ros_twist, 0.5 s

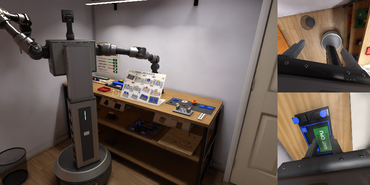R -116 -783 85, -1 0 -100, -37 93 0, 37. L 396 285 437, 0 0 -100, 0 -100 0, 110. Base. Camera -1528 410 639, 77 -54 -32, -57 -82 2

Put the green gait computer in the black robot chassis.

right_twist: {linear: {x: 0.002, y: 0.006, z: -0.050}, angular: {x: 0.00, y: -0.02, z: 0.00}}
right_gripper: {position: 0.026}
left_twist: {linear: {x: 0.000, y: 0.000, z: 0.000}, angular: {x: 0.00, y: 0.00, z: 0.00}}
left_gripper: {position: 0.110}
cmd_vel: {linear: {x: 0.000, y: 0.000}, angular: {z: 0.000}}
